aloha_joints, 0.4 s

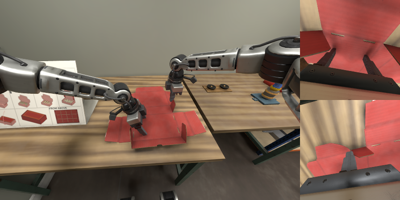R joints 101 29 -117 76 -75 72 -47, 534 -181 51, 1 0 -100, -100 1 -1, 0. L joints 101 19 -120 101 -77 43 -19, 406 -12 16, -1 -34 -94, 100 -3 0, 84. Torso joints 368. Base. Head -6 42. Camera 122 -9 428, 74 -8 -67, -11 -99 0
[1.758, 0.336, -2.102, 1.757, -1.338, 0.745, -0.338, 0.77, 1.759, 0.507, -2.038, 1.321, -1.310, 1.252, -0.823, 0.00, 0.368, 0.000, 0.000, 0.000, -0.113, 0.732]

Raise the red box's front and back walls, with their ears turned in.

[1.747, 0.329, -2.112, 1.752, -1.349, 0.738, -0.345, 0.77, 1.866, 0.695, -2.062, 1.685, -1.485, 1.089, -0.602, 0.00, 0.368, 0.000, 0.000, 0.000, -0.112, 0.731]
